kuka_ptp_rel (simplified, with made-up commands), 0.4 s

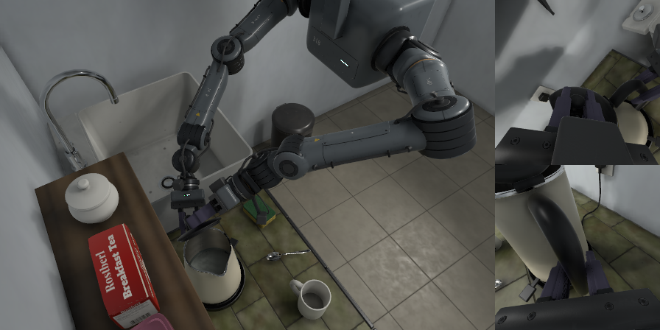R joints 73 -7 -106 34 -7 19 -99, 700 193 119, 39 79 -47, 90 -43 1, 27. L joints -60 133 43 104 -17 -27 70, 692 258 291, 86 -13 -50, -50 -47 -73, 23. Torso joints 422. Base. Camera 798 689 1051, -31 -53 -79, -86 52 -1

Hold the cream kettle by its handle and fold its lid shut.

R: PTP_REL {A1 0.08, A2 0.05, A3 0.03, A4 0.15, A5 -0.04, A6 -0.07, A7 0.04}
R: GRIP(0.1)
L: PTP_REL {A1 1.68, A2 -3.45, A3 -6.96, A4 -1.97, A5 11.53, A6 8.92, A7 9.55}
L: GRIP(0.2)
